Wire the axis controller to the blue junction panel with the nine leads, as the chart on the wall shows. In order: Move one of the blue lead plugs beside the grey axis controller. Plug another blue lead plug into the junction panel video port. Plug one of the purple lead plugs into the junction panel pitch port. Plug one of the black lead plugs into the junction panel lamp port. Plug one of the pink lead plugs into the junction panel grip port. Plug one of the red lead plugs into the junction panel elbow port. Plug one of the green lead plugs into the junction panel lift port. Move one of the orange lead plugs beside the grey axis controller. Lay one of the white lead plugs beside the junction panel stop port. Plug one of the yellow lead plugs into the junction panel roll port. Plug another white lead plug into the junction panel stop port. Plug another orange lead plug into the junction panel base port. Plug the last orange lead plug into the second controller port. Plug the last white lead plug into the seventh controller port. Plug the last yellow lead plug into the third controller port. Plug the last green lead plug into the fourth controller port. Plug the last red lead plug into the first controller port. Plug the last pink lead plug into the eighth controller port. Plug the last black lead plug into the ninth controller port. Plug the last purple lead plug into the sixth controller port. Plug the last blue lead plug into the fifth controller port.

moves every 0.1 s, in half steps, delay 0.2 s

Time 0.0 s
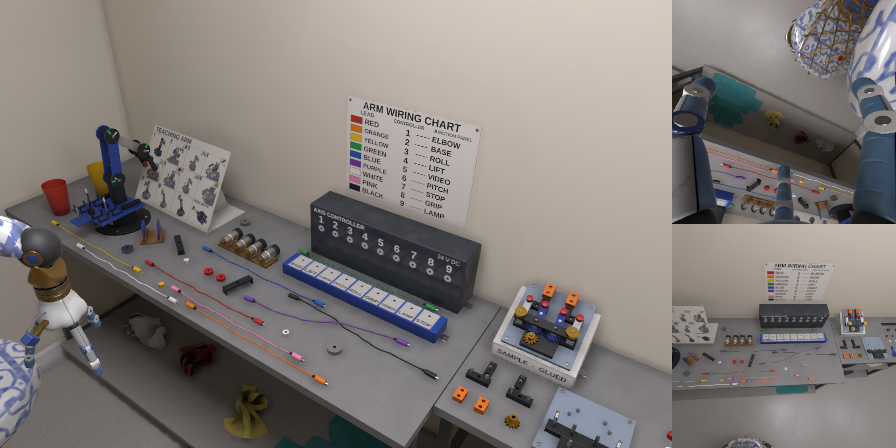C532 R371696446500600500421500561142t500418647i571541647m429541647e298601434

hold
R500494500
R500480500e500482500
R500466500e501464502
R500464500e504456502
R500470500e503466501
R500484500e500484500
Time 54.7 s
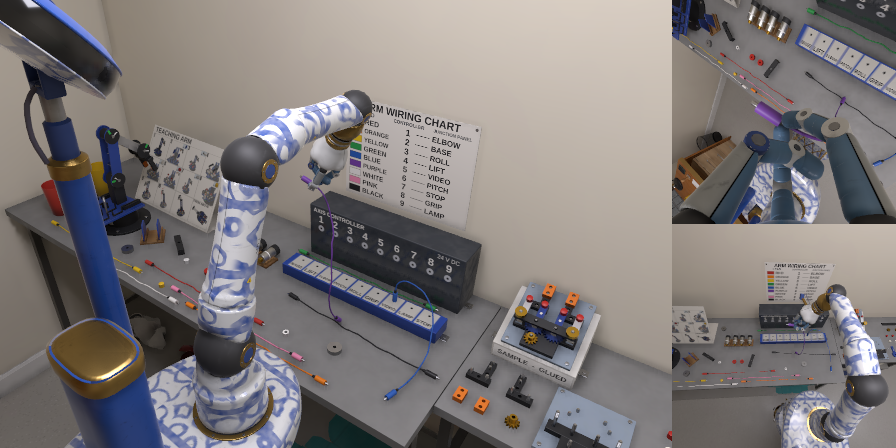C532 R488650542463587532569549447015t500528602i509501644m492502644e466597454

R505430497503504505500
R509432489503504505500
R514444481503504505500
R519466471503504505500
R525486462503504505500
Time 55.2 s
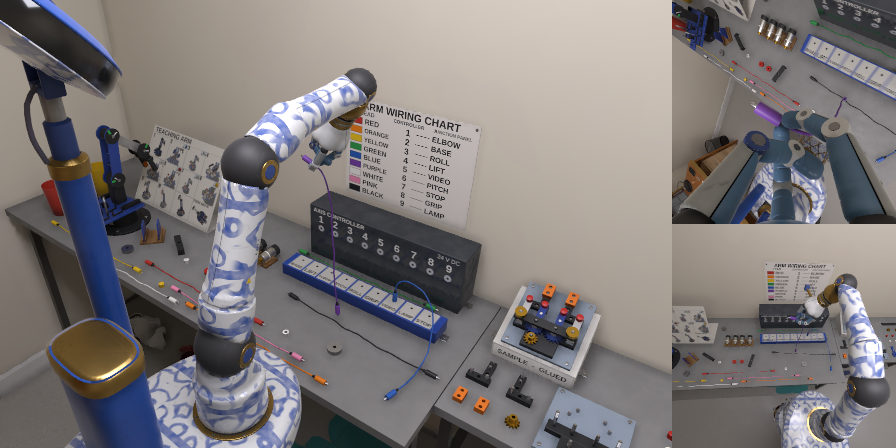C532 R490633540461585537565553446014t500528603i509501644m492502644e467596453

R530496451505504504500
R536498442503504505500
R540498437503504505500
R543500435502504503500
R542500433502504503500
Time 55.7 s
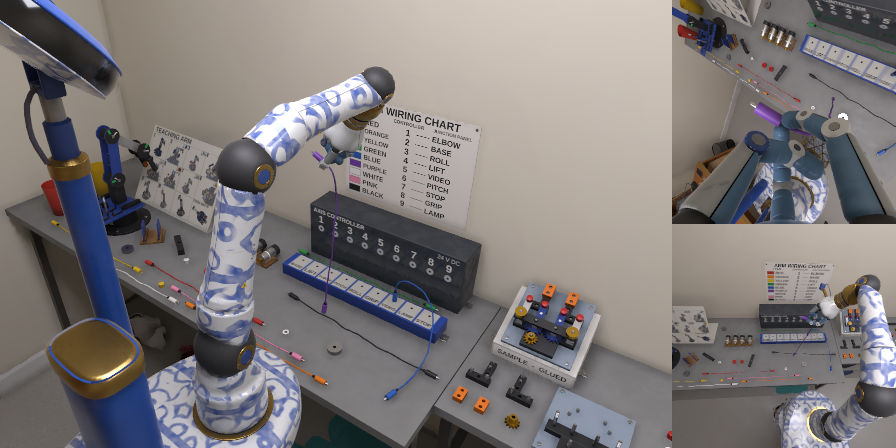C532 R498630527459581542560558445015t500528602i509501644m492502644e466594445

R541498432502504503500
R540500434501504504500
R540500437502502506500
R537500444503502505500
R533500452502504503500
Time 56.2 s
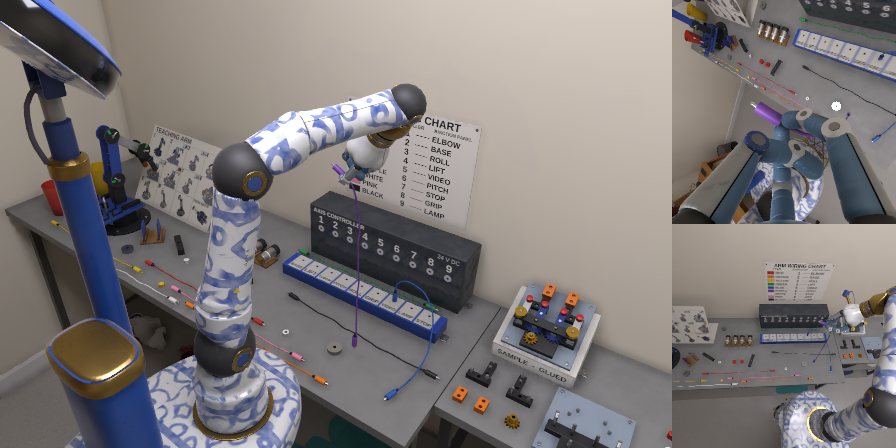C532 R509629509458578546556562445014t500528603i509501643m492502644e466594440

R524500460501504504500
R519500471501504504500
R514508481503502505500
R509514489503502505500
R504510495
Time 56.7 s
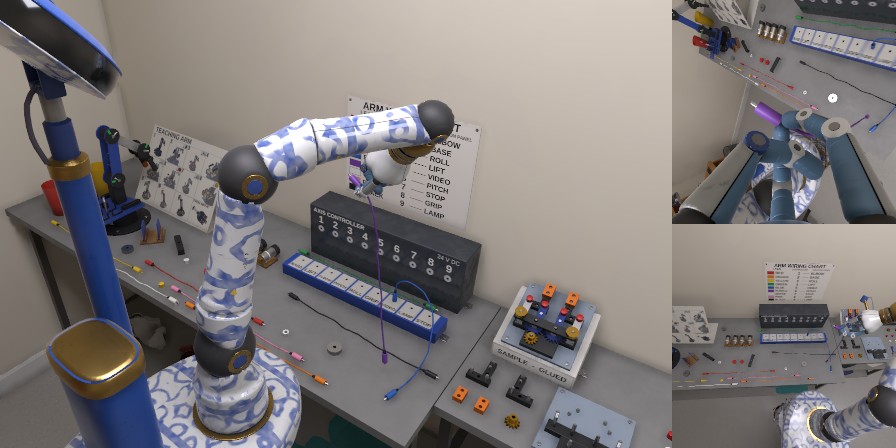C532 R517630498457575550551566445015t500528602i509501643m492502644e469594439

hold
hold
hold
hold
hold
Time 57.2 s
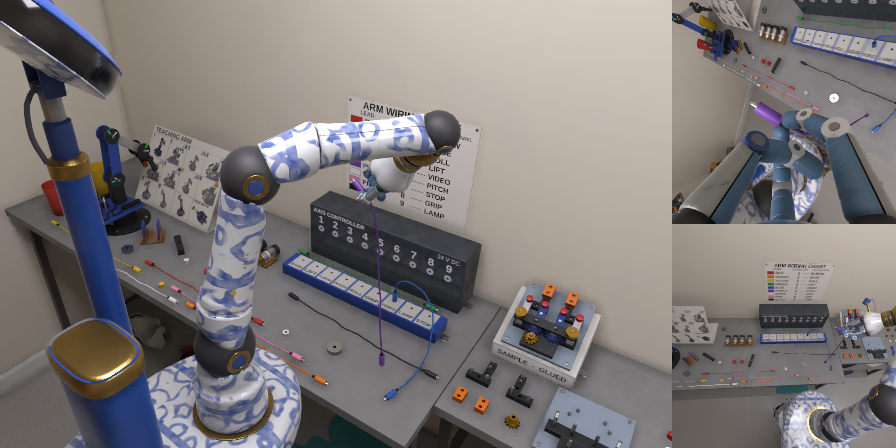C532 R518631497456574551549568445014t500528603i509501643m492502644e469594439

hold
hold
hold
R502530499501502502500
R502560499502504503500
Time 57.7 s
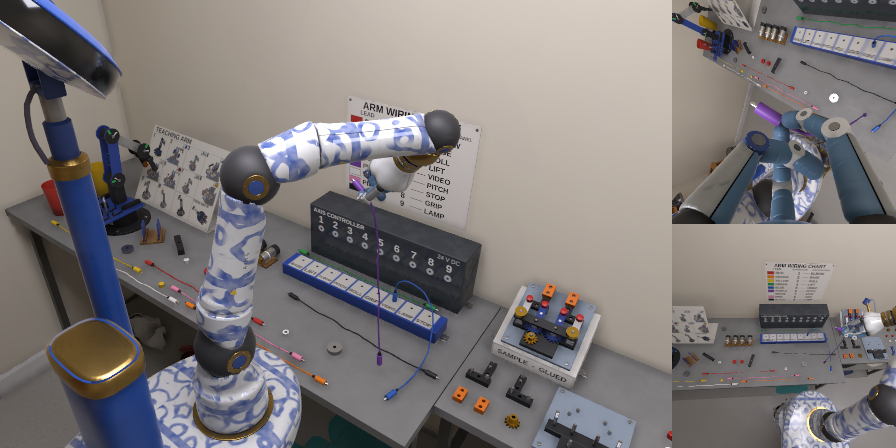C532 R517631497456574551549567445015t500528602i509501643m492502644e469594439

R502568499503504505500
R502564499502504503500
R502544499501502502500
R500522500
R500510500
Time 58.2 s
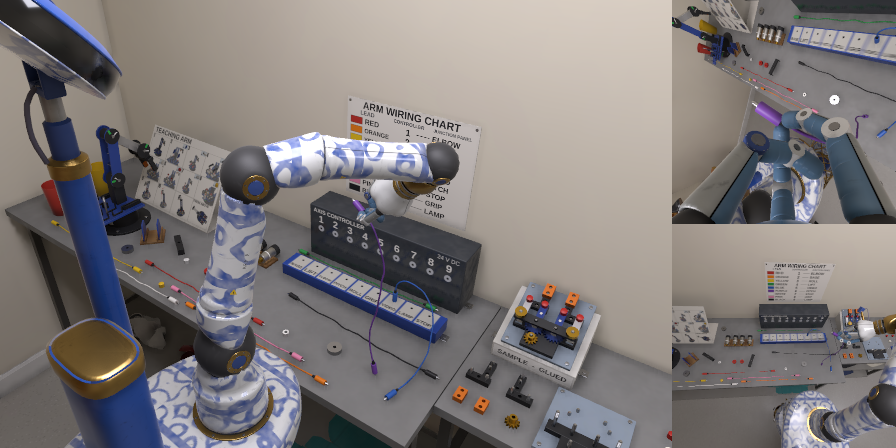C532 R518647497455571554545571445014t500528603i509501643m492502644e469594439

hold
hold
R500498500
hold
hold
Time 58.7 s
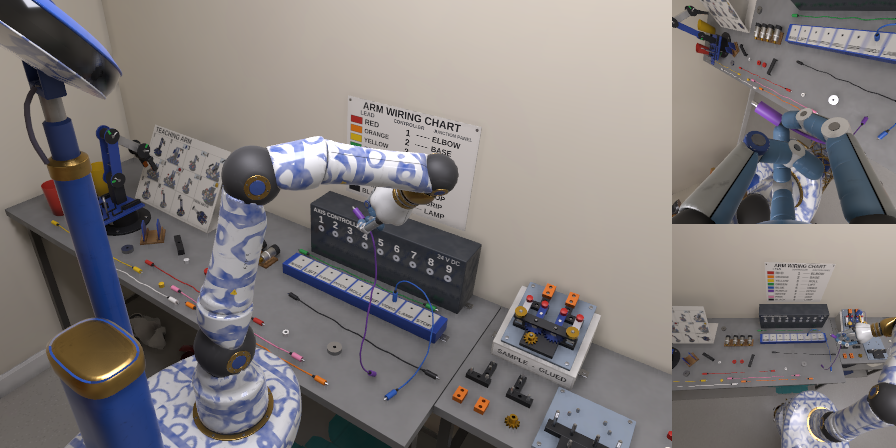C532 R518649497455571554545571445015t500528602i509501643m492502644e469594439

hold
hold
hold
hold
hold
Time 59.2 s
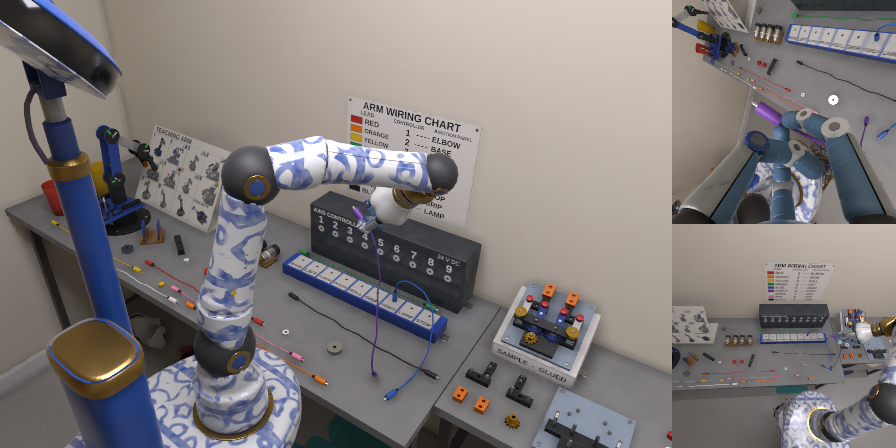C532 R518648497455571554545570445014t500528603i509501643m492502644e469594439

hold
hold
R496522522
R492546546501498497500
R492560563498492489500
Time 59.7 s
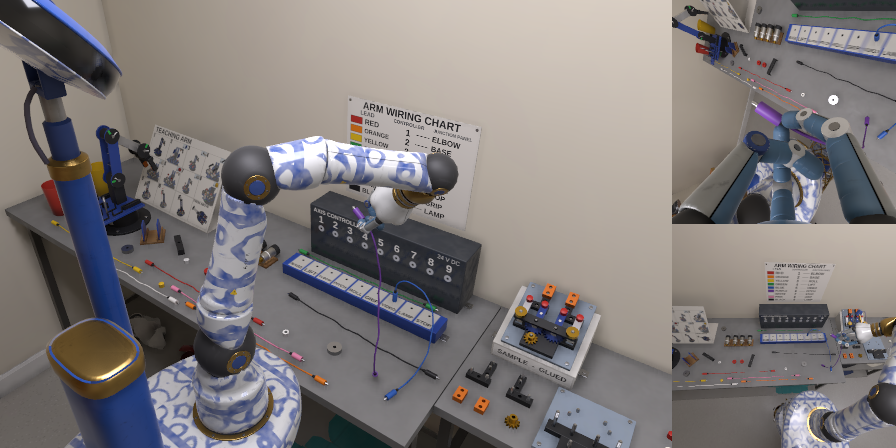C532 R518649497455571554545570445015t500528602i509501643m492502644e470594440

R491564569495484479500
R490566572495474467500
R489568573493466457500
R489568573495462450500
R489566573499460448500
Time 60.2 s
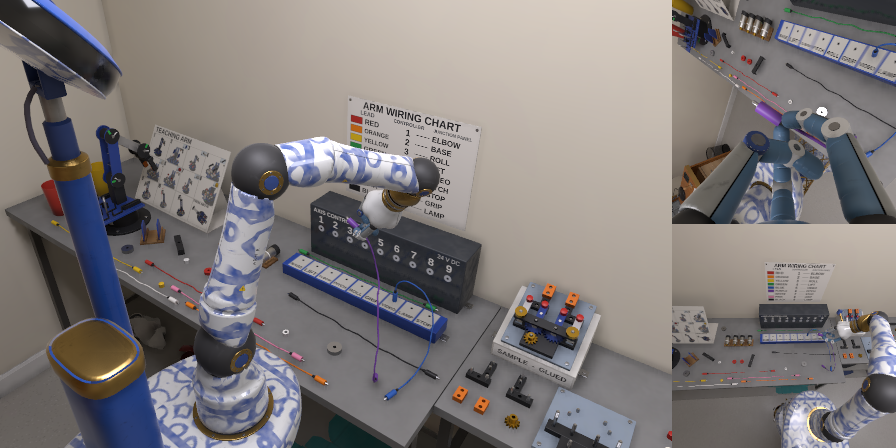C532 R516667515461581545566558452014t500528602i509501643m492502644e472597448

R488568571499462445500
R488568571500462442500
R486568569502462438500
R486568569504462435500
R486566569505464432500
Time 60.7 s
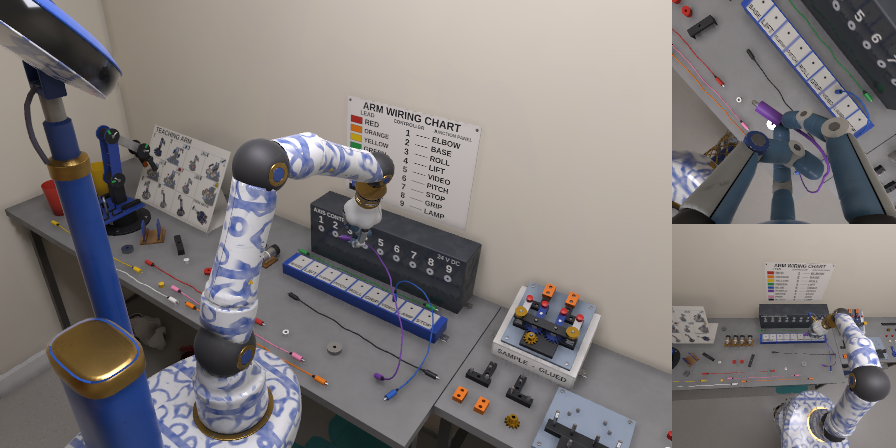C532 R513687535491594533597515483015t500528602i508501643m492502644e469598457

R487564567505466432500
R486556558505472439500
R488546547506478448500
R490534536505482458500
R493524529503486464500
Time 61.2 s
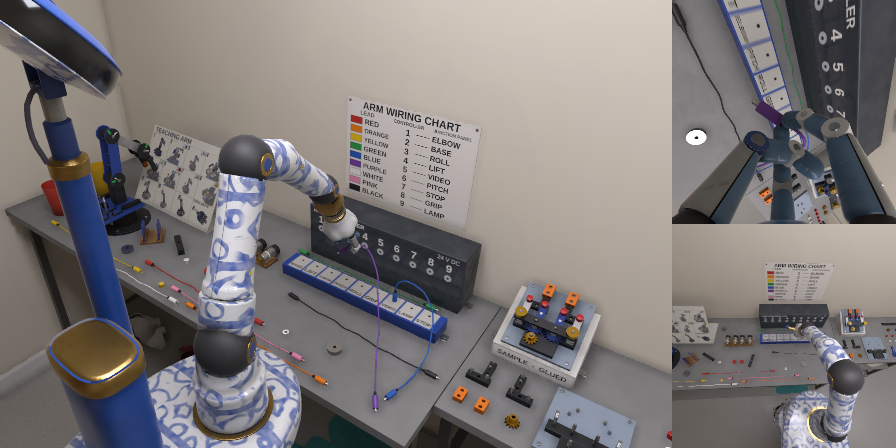C532 R511704553534585540590459512014t500528603i508502644m492502644e457603472

R495522525502490467500
R495522525504492466500
R496522527505492465500
R495524528504490463500
R495524528503492462500
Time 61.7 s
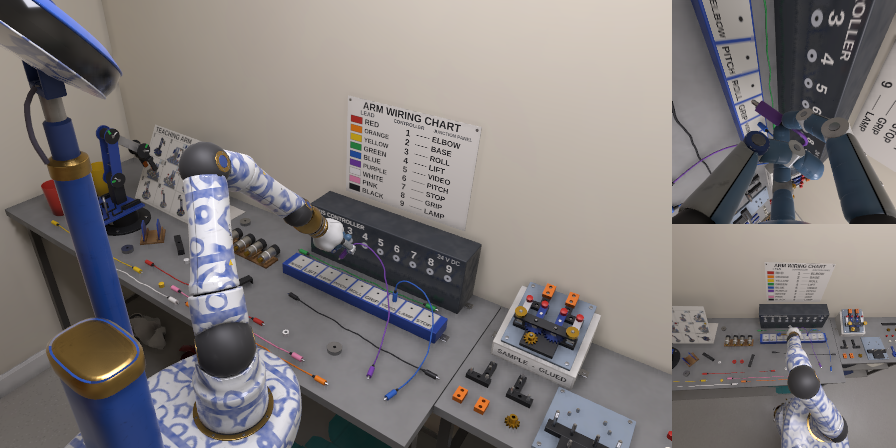C532 R510712560554570547571432520015t500528602i508502644m492502644e430618487

R495524528504494463500
R496530529504492463500
R497540531503492462500
R496552529502496467500
R500560524503498476500
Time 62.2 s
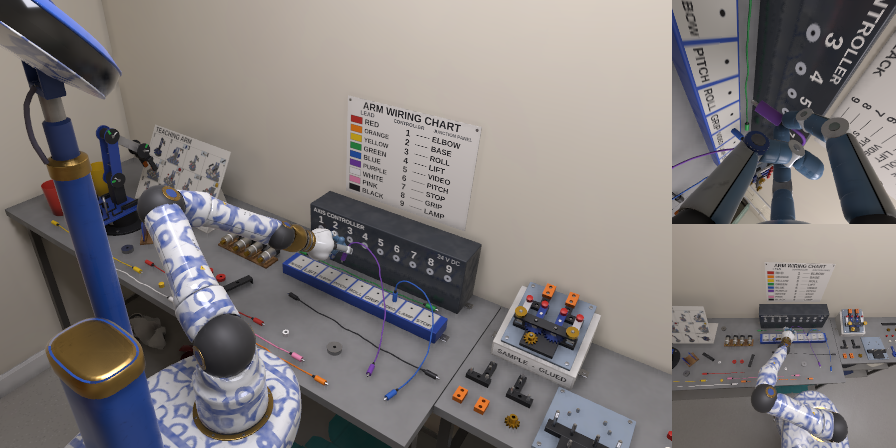C532 R509720568569549553544413523014t500528602i508502644m492502644e404655496

R503558515504498488500
R506548508
R504528502
hold
hold
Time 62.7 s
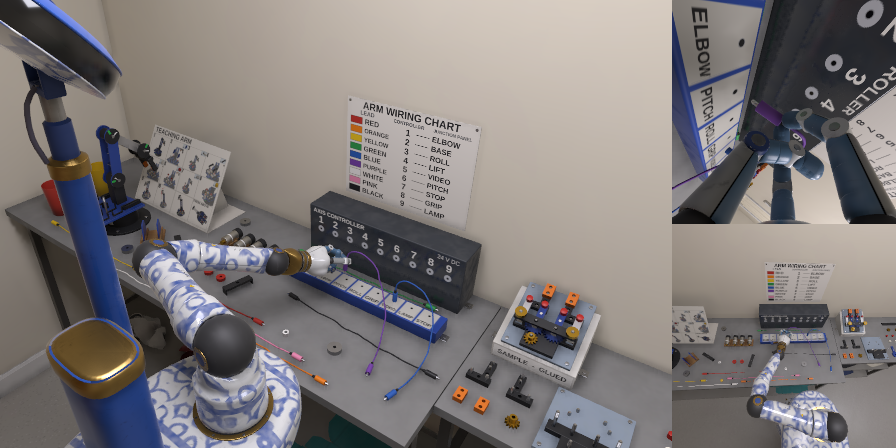C532 R509734573575538555531407522015t500528602i508502644m492502644e400680497

hold
R501512497504500492500
R498522494508500487500
R498520497506500491500
R501516497502500496500
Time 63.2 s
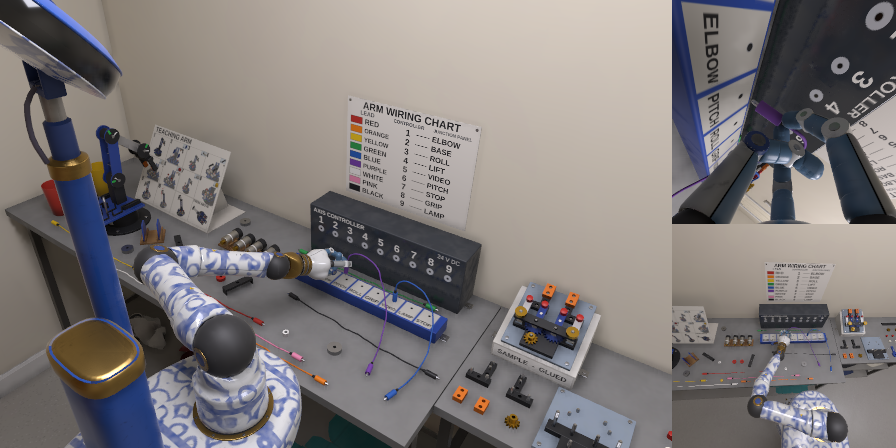C532 R510737573576534556527406520014t500528603i508502644m492502644e398689494

R501516497
R499512498
R499510498
R500506500
hold
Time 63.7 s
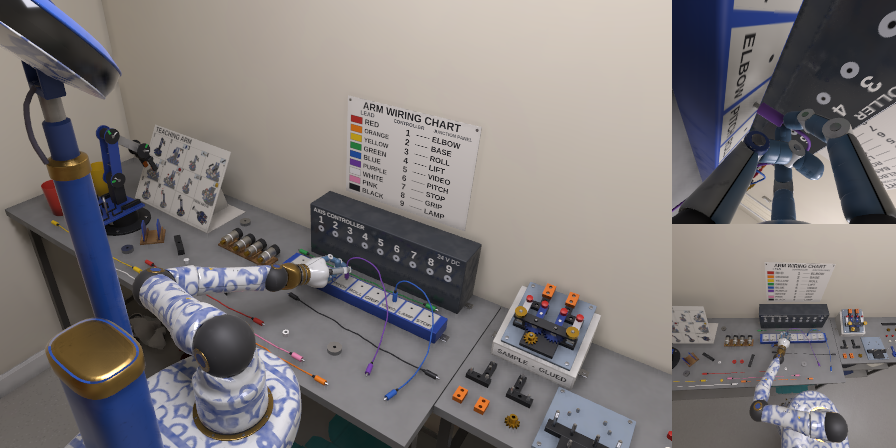C532 R509740572577530556524405518016t500528602i509504644m492504645e398695493

hold
R500508500
R499514498
R499520498
R500522500
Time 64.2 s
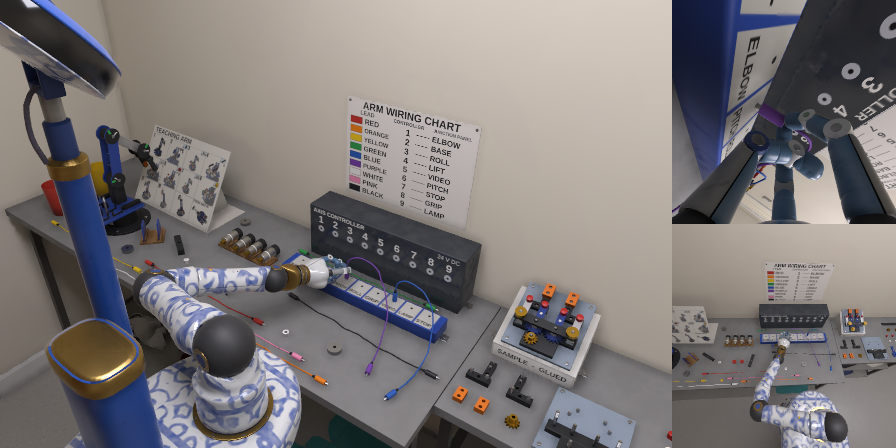C532 R509740572577530556524405518016t500528603i509505644m492505645e398695493

R500522500
R500522500
R503516501
R503512501
R504502502
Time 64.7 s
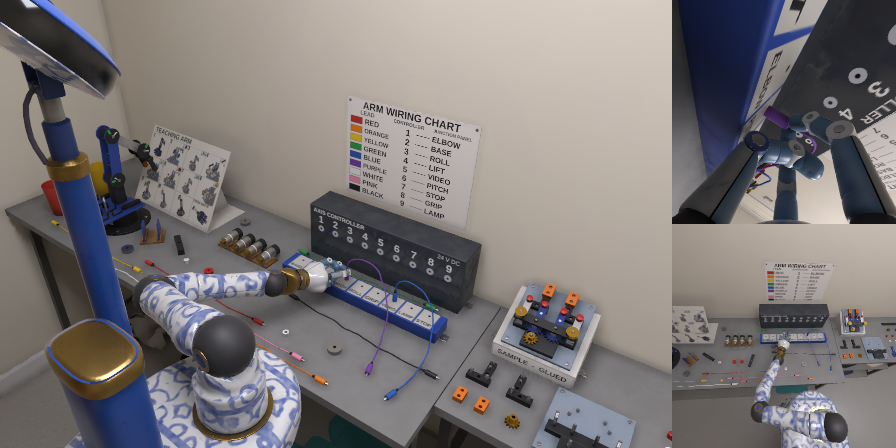C532 R509743571577530556524405518021t500528602i508510645m491511646e398699491

R504494502
R504490502
R503492501i488495493m514494492
R500496500
R500498500
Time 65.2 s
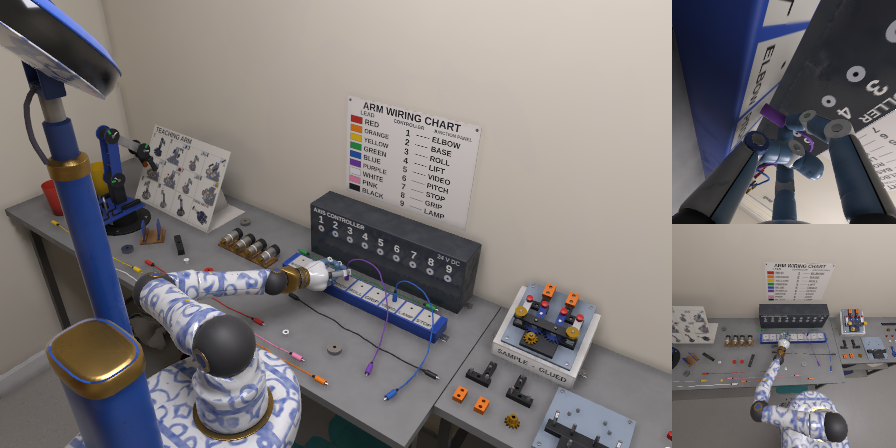C532 R509742572577530556524405518016t500528603i508504644m492505645e398696492

hold
hold
Ri506504499m495503499
Ri509505499m491505499
Ri509505499m491505499
Ri507504501m492505501
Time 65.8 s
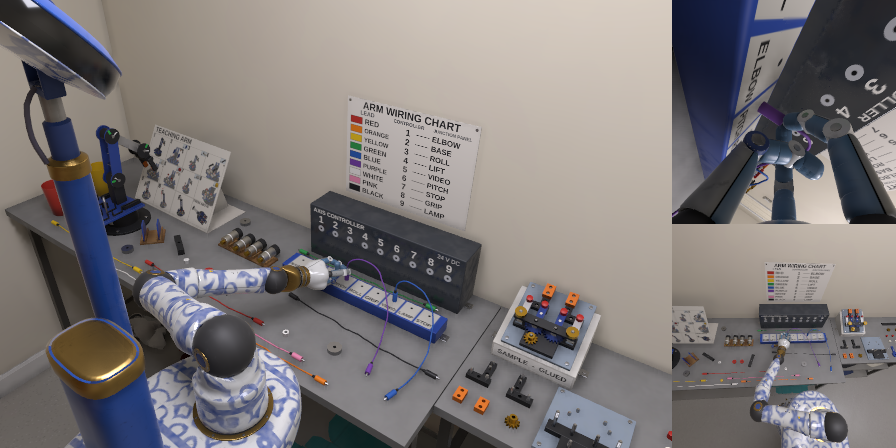C532 R509741572577531556525405518017t500528602i509505642m491505643e398696492

Ri501501503m498501502
Ri497499503m502499503
Rt500500499i496499503
Rt500500498
Rt500500499
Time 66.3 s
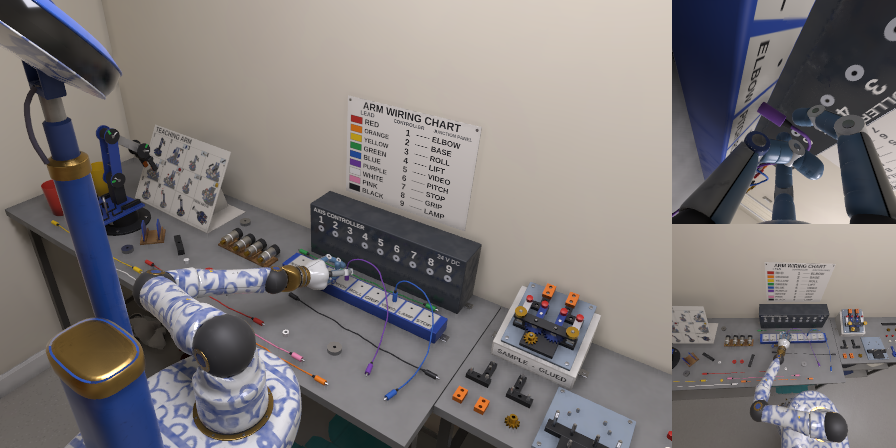C532 R509741572577531556524405518027t500528602i515508645m484509646e398696492

hold
Rt500500501
Rt500500501
R496496498t500500501
R480482485
R461468471501504504500
R451462470499518520500
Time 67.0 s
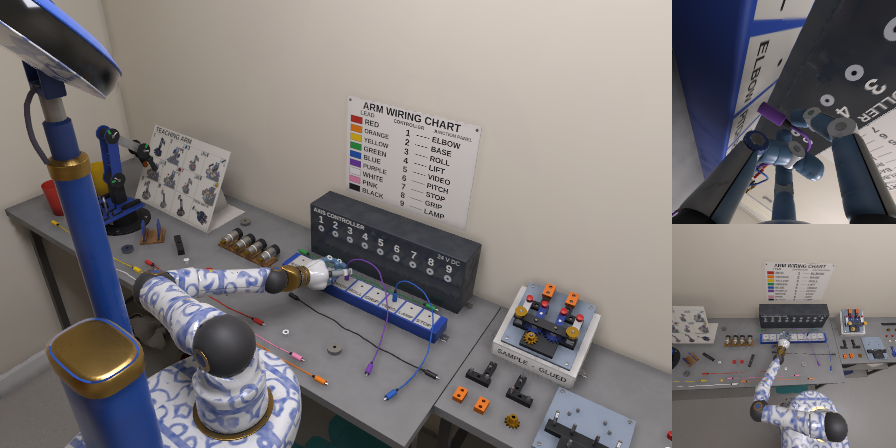C532 R508741571577531556525405519024t500528602i513508646m486508646e396694491

R452464475497534538500
R452470479499544552500
R450476483503546558500
R453484484505544562500
R456492484507544565500e595364506
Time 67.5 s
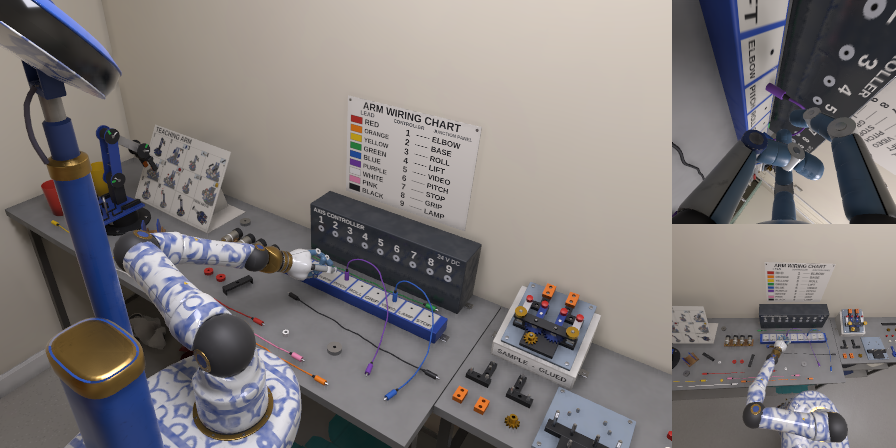C532 R495732563576554537556417508024t500528602i513508646m486508646e398654491

R459500486509542567500
R462506487510538568500
R468510488510536568500
R472514487510536568500
R477520491509534571500
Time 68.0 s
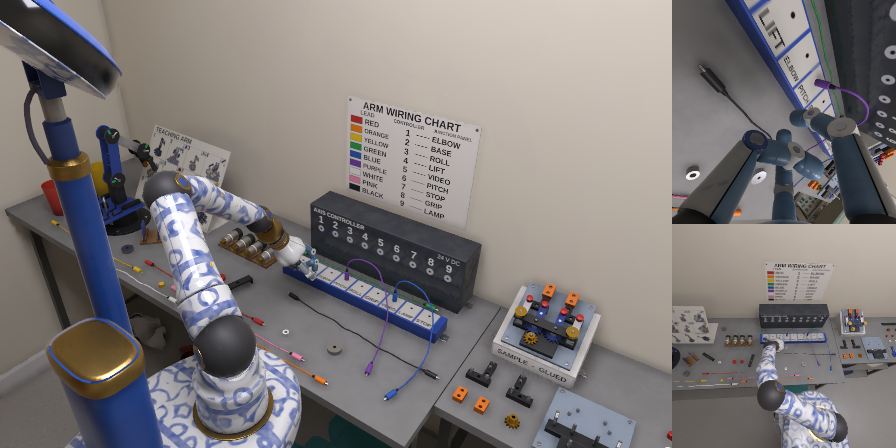C532 R483733559546586520588458477024t500528602i513508646m486508646e419629492

R483524492508532572500
R491530494505530572500
R496536498505526569500
R500544500505518550500
R502546499503508527500
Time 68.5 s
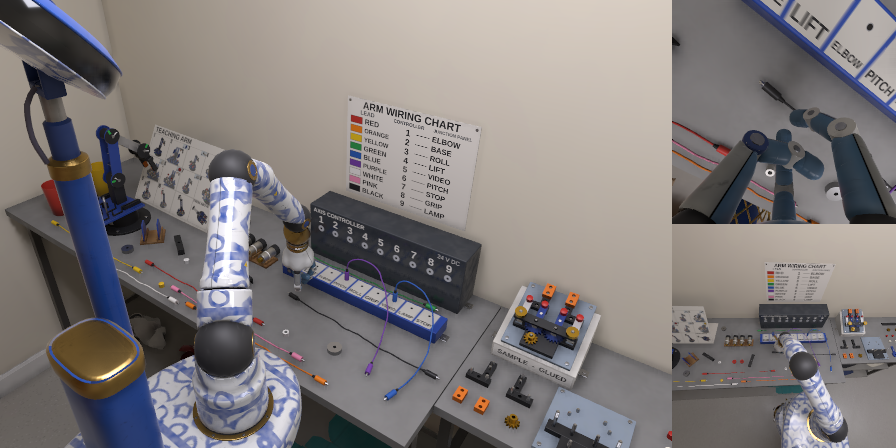C532 R475739556492598520583517448024t500528602i513508646m486508646e454620493

R499532498
R502510499501502504500
R502500499
hold
R499502503
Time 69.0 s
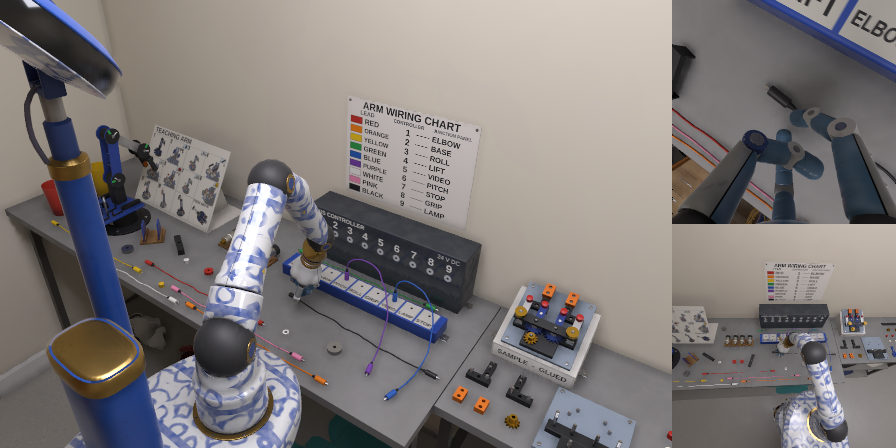C532 R474748556471593523572537442024t500528602i513508646m486508646e469627496

R498516516500502500500
R498528526500504500500
R497534521500504500500
R497530509
R499518503
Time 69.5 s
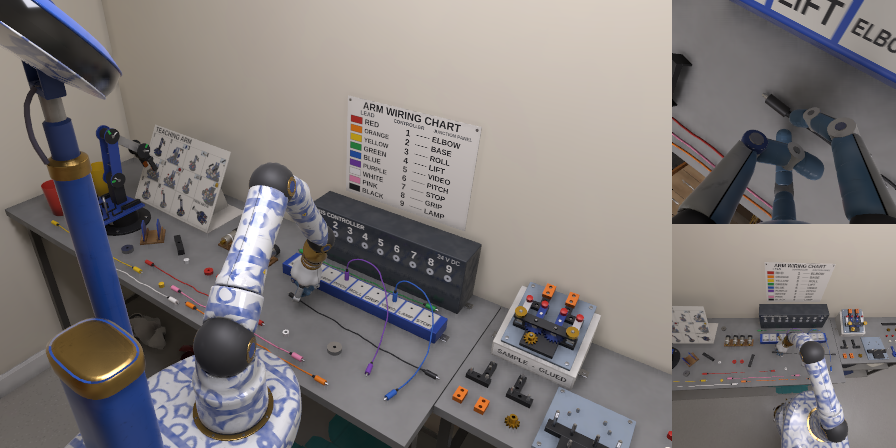C532 R474752560471593524571537440024t500528602i513508646m486508646e470632500

Ri502501502m500501501
Ri503502503m500503503
Ri504504505m501506504
Ri505505505m501508504
Rt500500499i493497500m511500499
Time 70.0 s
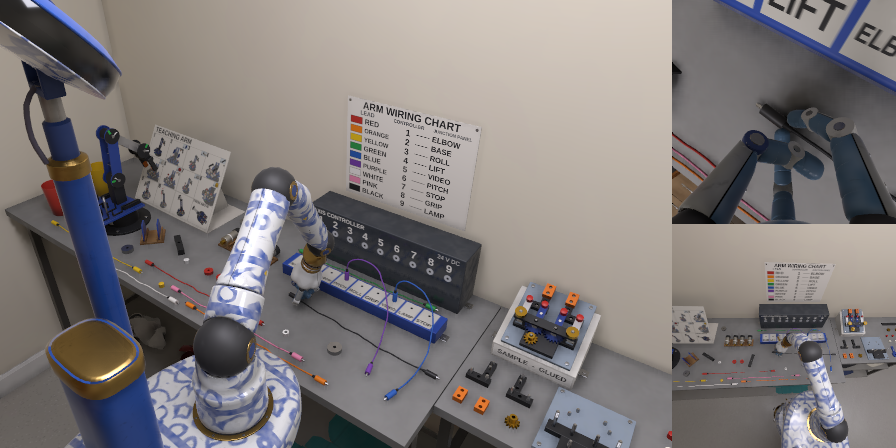C532 R474755561472593524570537440021t500528602i512506646m487505646e470633500

Ri482490488m519492488
Ri483491488m517493489
Ri486496491m512497492
Rt500500501i487501494m512501495
hold
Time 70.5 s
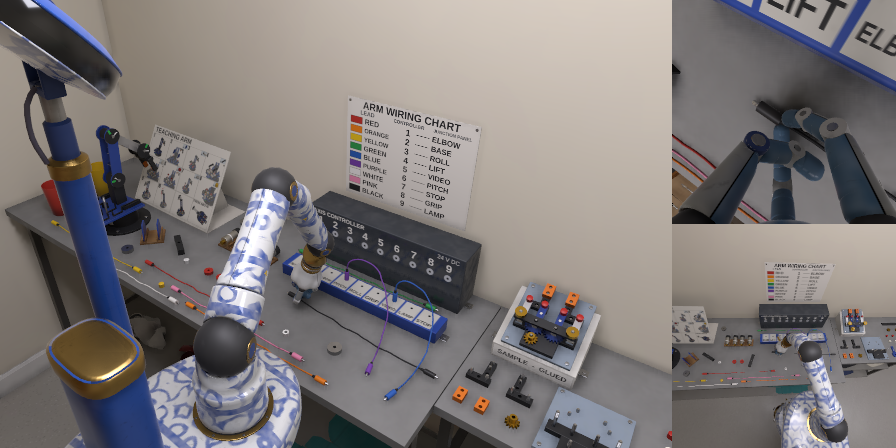C532 R474755561472593524571537440014t500528601i509500644m492500644e470634500

Rm511501495
hold
hold
hold
R499500498
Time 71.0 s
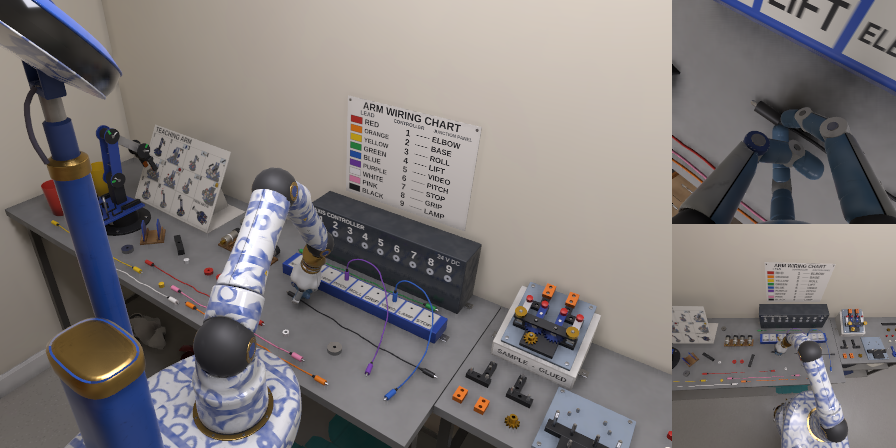C532 R474755561471593524570537440015t500528602i509500644m492500644e470634500

hold
hold
R500482500
R500464500
R500458500
